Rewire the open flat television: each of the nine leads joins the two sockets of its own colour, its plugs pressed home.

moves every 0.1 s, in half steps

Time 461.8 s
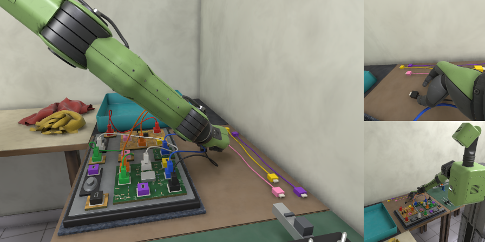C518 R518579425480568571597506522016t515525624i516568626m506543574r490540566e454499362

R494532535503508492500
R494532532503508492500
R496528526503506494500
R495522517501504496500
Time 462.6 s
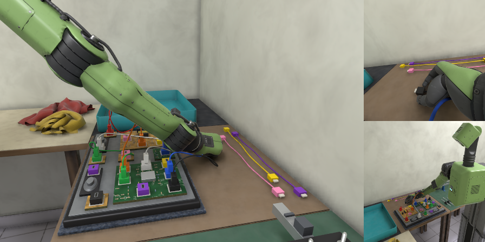C518 R517587433489567574599499515015t517525624i516568626m506543574r490540566e448508373

Rt499503499i500497499
Rt499511498i501489497m500500498r500500498
Rt500517495i502482494m500500497r500500497
Rt500518495i502483495m500500497
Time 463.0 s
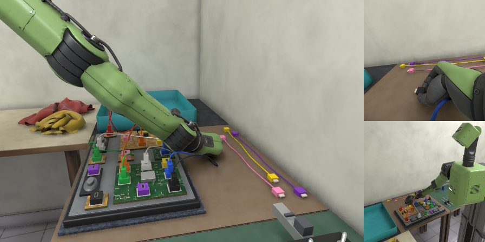C518 R517587434489567574599499516007t517530624i516561624m506543573r490541564e448509374

Rm500500497r500500497
Rt499517495m500500497r500500497
Rm500500497
Rm500500497r500501497
R501488496498492498500
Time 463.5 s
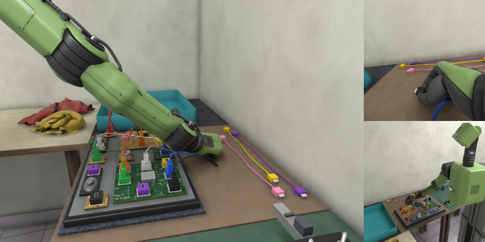C518 R517587434489567574599499516006t517530624i516560625m506543568r490541560e448508374

R503460492497480491500m500500497r500501497
R508426489495464485500t501514496i502488496m500500497
R507398485489450482500t501508498i501493498m500500497r500501498
R504386487481444480500t501510497i501491497m500501498
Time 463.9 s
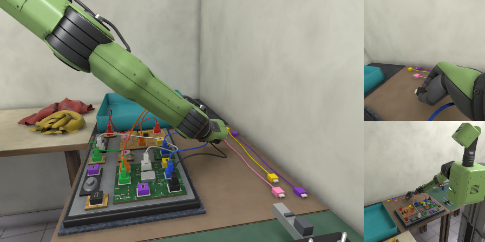C518 R518573431479572566592491539006t516531624i516561625m506543564r490542557e456497363

R501390492473442479500t501512496i501489496r500501499
R499410504474450483500t502514495i502487495m500501499
R495432517480462488500t502516495i503485495m500501499
R493458517487476494500t501514496i502487496
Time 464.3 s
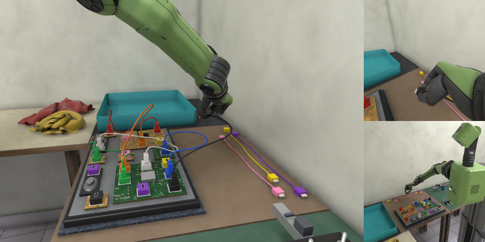C518 R518554431469585542570491571006t516531624i516561625m506545563r490543556e467474362

R496480510t500508498i501493498
R500496502500498500500t500506499i500494498
hold
R500500498
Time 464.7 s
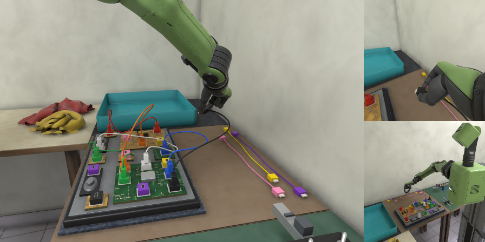C518 R517552432468586539567492574008t516531624i515561625m506545563r490543556e468471364

Rt501507498
hold
B498500496
B491500484
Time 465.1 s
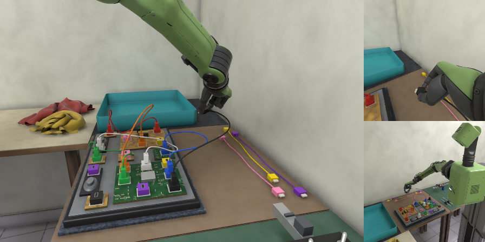C518 R517552431468586539567492574007t516531624i515562625m506545563r490543556e468471363

B481501467
R501498492 B472501450
B466502440
R499498492 B463502434
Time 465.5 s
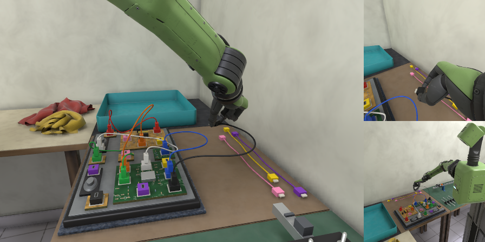C518 R522552403472586542574492566007t516531624i515562625m506545563r490543556e465471336

B462502434
B465502440
B470502448
B478501461
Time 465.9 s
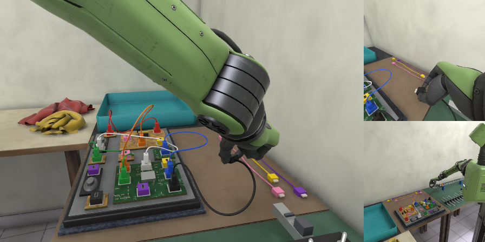C518 R523552352481586547586492551007t516531624i515562625m506545563r490543556e454471299

R501500506 B488501479
hold
R502500513
hold
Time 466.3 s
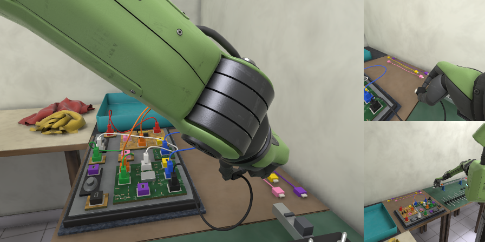C518 R521552338484586548588491546007t516531624i515562625m506545563r490543556e452471292

hold
hold
hold
hold
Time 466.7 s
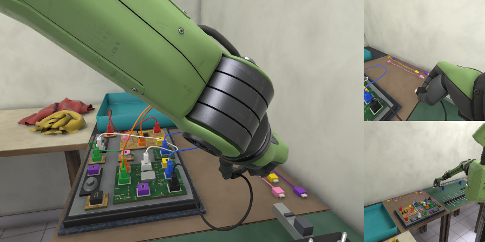C518 R521552339483586548588492546007t516531624i515562625m506545563r490543556e452471292

hold
R476504508497490506500
R449506515494478511500
R421510525491468517500
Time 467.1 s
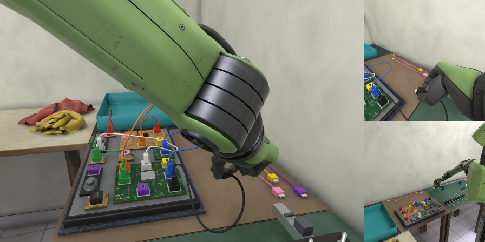C518 R516553340476587544585496553007t516531624i515562625m506545563r490543556e452469292

R403514532490464521500t500507498i501493498
R405512534485458516500
R415508532479452506500t500509497i501491497
R432506527476446498500t501511497i502489497
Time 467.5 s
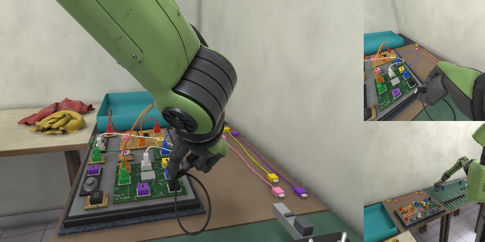C518 R496556346457587524565511575007t516531624i515561625m506545562r490543556e457460296

R445504523475442494500t501513496i502487496
R450504520481440491500t501515496i502486495
R448506519492438488500t502516495i503484494
R444506519504438489500t501510497i502489496
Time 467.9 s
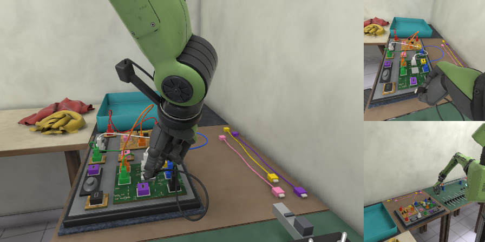C518 R484557350460591493527519594007t516531624i516561625m506545562r490543556e463451309

R440508518511442486500t501506498i501494498
R448520521510454479500
R457530523507470473500
R472528521503486472500
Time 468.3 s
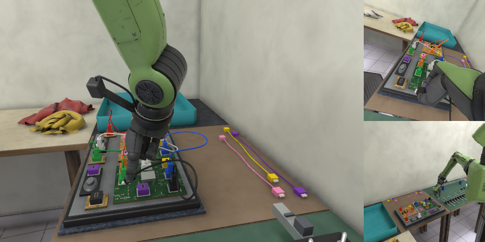C518 R475561353475596487497512599007t517531624i516561625m506545562r490543556e463450311

R485522516498498475500t500507498i501493498
R488518512496502477500t500506499
R488514510496502479500
R490510508495502481500i501494499
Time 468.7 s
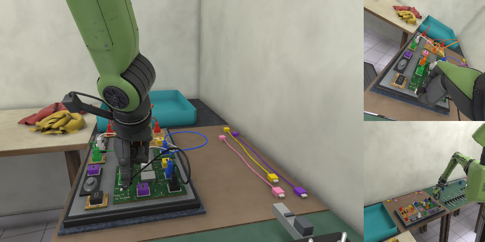C518 R471566356493599485497515599008t517530624i516561625m506545562r490543556e463451310

R493506505497504483500
R495504503497504485500t500508498i501493498
R495502503496504487500
R493500503496502487500
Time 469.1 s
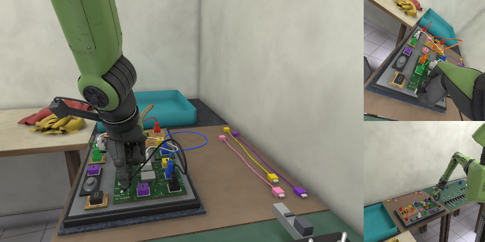C518 R471567357506598482502518598007t516531624i516561625m506545562r490543556e463451310

R491500503495502485500
R492498501493504483500
R490494498493504481500
R490492498494504479500
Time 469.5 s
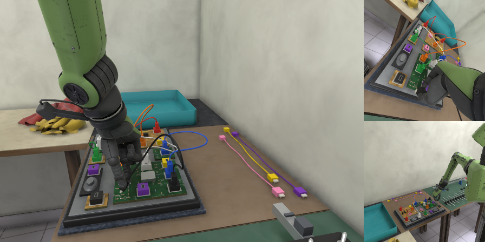C518 R469567357518596477506522597007t516531624i516561625m506545562r490543556e463450310

R488488498494504479500
R485486495492502478500
R483482495489500480500
R481478493489498480500
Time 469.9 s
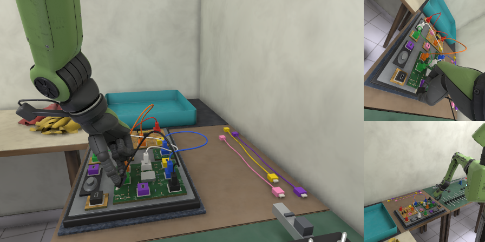C518 R467564356532590471512526596007t516531624i516561625m506545562r490543556e463451310

R479478494491494482500t501509498i501491498
R462490499493474495500t501508498i501492498
R448504509494454509500
R449514511505460519500
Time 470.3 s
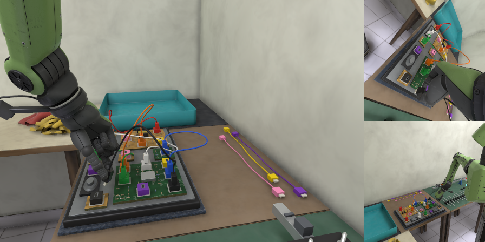C518 R461561356542586472501531595007t517531624i515562625m506545562r490543556e462452308

R460518509515480521500t500508498i501491497
R477516506519498518500t501510497i502489496
R489512504516508511500t500507498i501492498
R495508503511508506500t500508498
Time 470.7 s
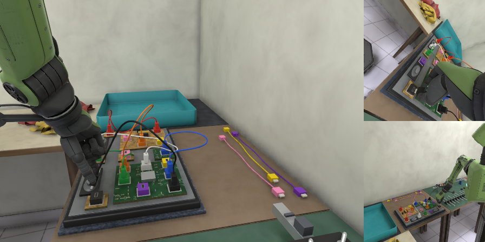C518 R453565358532594486486519597007t517531624i516561625m506545562r490543556e457459296

R497504504506506503500
hold
R498502502
hold
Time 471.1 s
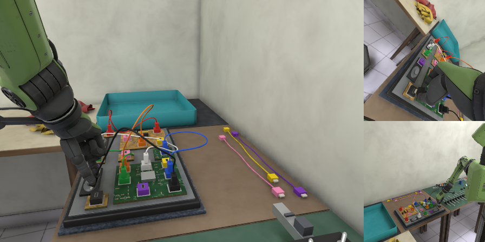C518 R453565359531594488489516598007t516531624i515562625m506545562r490543556e455461294

hold
hold
hold
hold
R500498500
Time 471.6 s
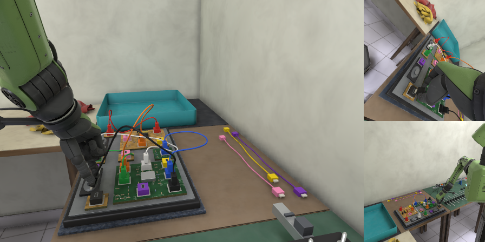C518 R453566359531594488489516598007t516531624i515562625m506545562r490543556e455461294

R500494500e498494498
R500486500e497488495
R500486500e498486498
Re498492498
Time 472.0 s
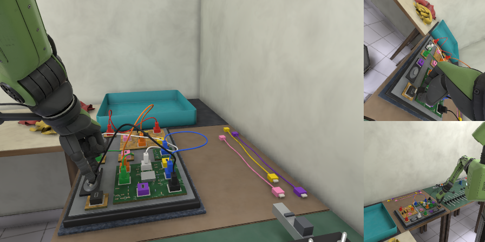C518 R453563359531594488489516598007t516531624i515562625m506545562r490543556e455459294

hold
R500500500
hold
hold
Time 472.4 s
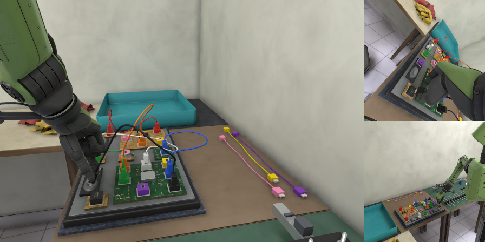C518 R453563359531594488489516598007t516531624i515562625m506545562r490543556e455458294

R504506503506498509500
R510512504513494519500
R514514500515494521500
R513510498515494521500
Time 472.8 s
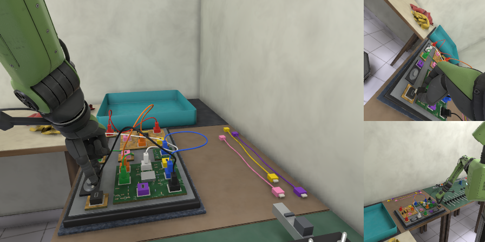C518 R454566359521598495485508598007t516531624i515562625m506545562r490543556e455459293

R511506496514494523500
R509502495513494519500
R503508496511496498500
R496516499510500477500
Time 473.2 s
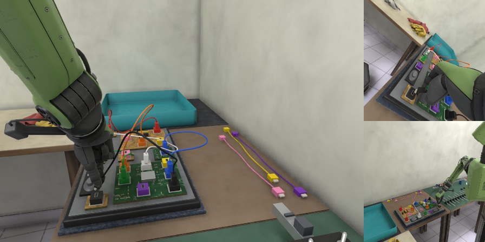C518 R456567359511599505480497598007t516531624i515562625m506545562r490543556e453461291

R492516499508504475500
R494512499505502485500
R496508499502500490500
R498506502501500494500
